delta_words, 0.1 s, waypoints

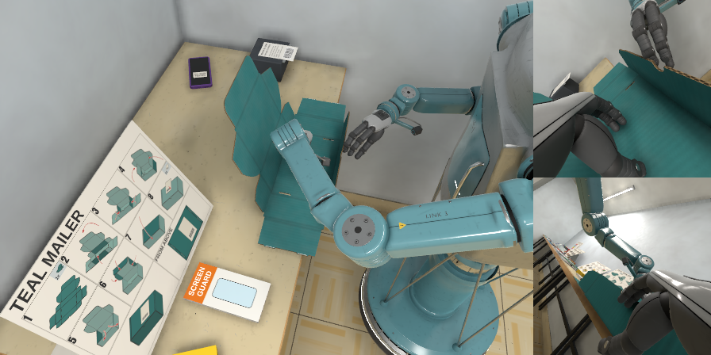R 238 817 723, -56 66 -49, -50 -75 -44, 61, tips 15 9 125, 21 84 125, 5 86 125. L 92 832 703, 0 100 1, -25 1 -97, 60, tips 15 -9 125, 21 -84 125, 4 -84 126. Base. Camera 1630, 0 79 62, 100 0 0

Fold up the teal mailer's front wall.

R left 22 up 13 away 10 tipaway 11 cw 1 tipright 14 open 1t500500500i500500500m498503500 L right 1 down 10 near 2 tipaway 0 close 14t499495500i500499499m501499500 B500500500
